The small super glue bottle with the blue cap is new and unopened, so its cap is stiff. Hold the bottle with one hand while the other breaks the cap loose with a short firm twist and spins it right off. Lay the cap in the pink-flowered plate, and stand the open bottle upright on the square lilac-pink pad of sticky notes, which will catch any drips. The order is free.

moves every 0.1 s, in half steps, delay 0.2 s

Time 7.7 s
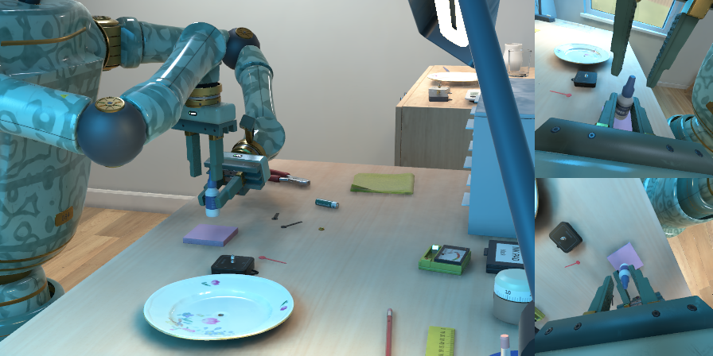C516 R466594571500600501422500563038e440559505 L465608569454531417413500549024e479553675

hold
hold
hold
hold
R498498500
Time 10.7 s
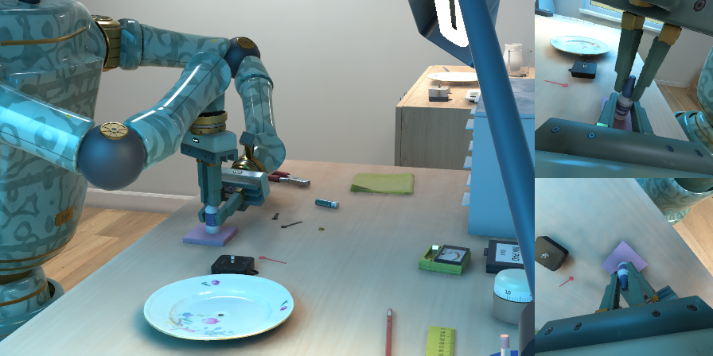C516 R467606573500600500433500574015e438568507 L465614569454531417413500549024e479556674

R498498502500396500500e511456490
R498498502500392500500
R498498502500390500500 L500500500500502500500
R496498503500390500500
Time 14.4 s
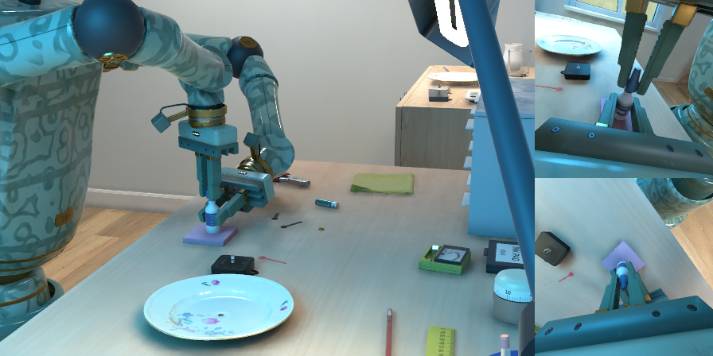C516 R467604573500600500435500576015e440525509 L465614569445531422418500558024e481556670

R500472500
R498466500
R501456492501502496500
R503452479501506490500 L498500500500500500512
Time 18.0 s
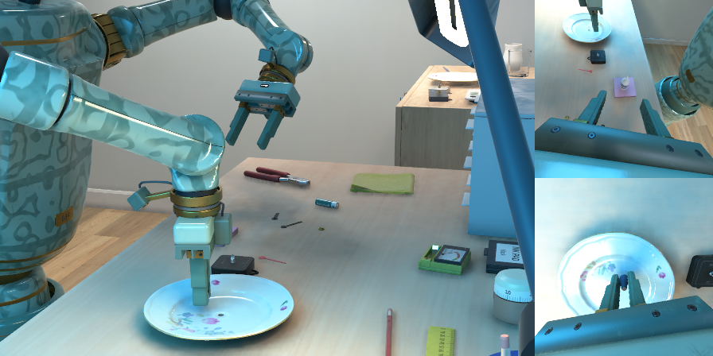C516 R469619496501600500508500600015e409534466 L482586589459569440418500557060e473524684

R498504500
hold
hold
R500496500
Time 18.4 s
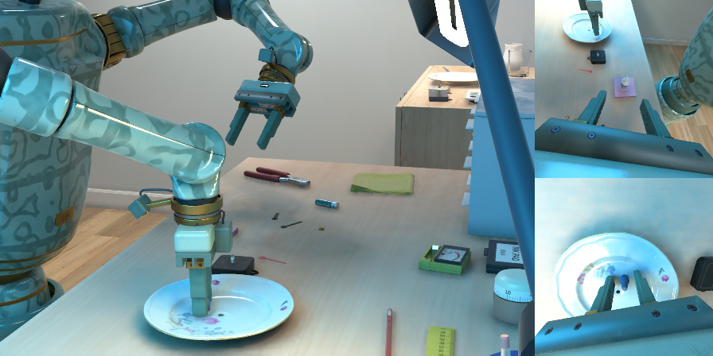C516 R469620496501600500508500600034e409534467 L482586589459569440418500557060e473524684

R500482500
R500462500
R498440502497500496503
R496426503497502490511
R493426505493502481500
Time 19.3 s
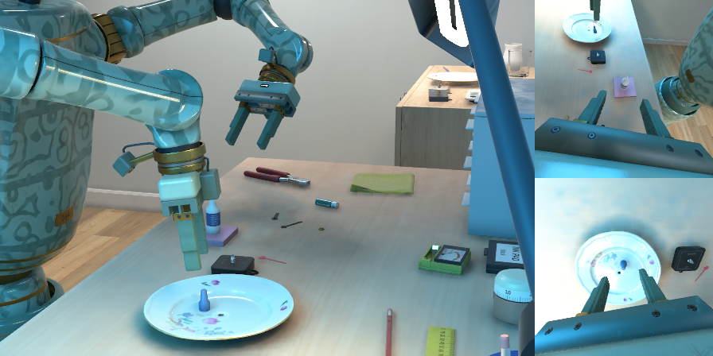C516 R468600496517598494510505599052e397523463 L482586589458569440418500557060e473524684

R492472503493502479503
R492478503494500483500
R494482503496500486500
R496490503
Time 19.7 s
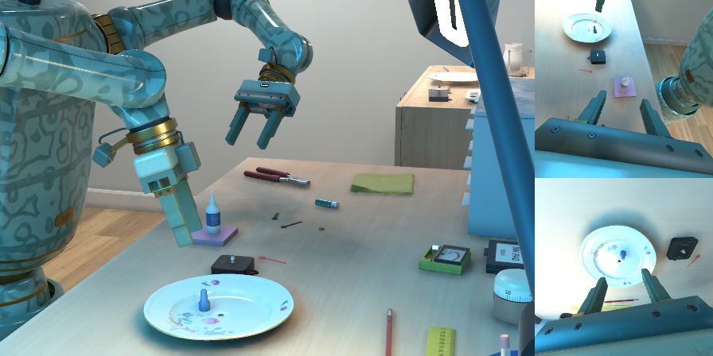C516 R466594497532594488511508599060e392522461 L482586589459569440418500557060e473524684

R498496502500500498500
hold
hold
hold
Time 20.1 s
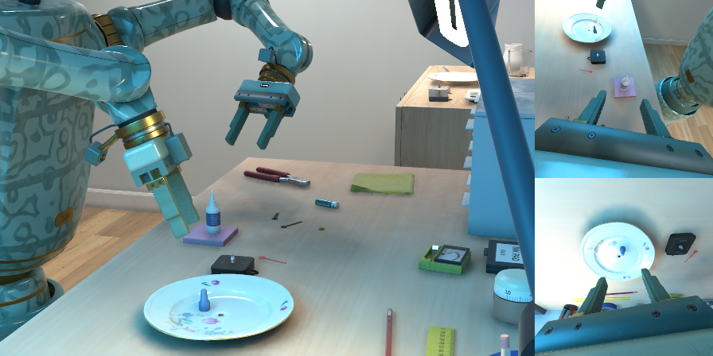C516 R466591497538591487512510599060e389522460 L482586589459569440418500557060e473524684

hold
hold
hold
hold
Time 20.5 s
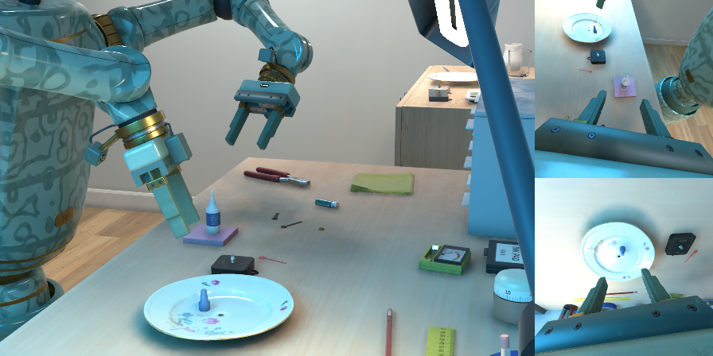C516 R466591497538592487512510599060e389522460 L482586589459569440418500557060e473524684

hold
hold
hold
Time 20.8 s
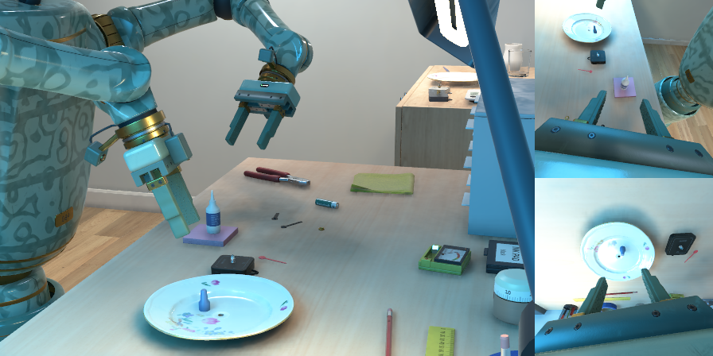C516 R466591497538592487512510599060e389522460 L482586589459569440418500557060e473524684

hold
hold
hold
hold
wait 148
done
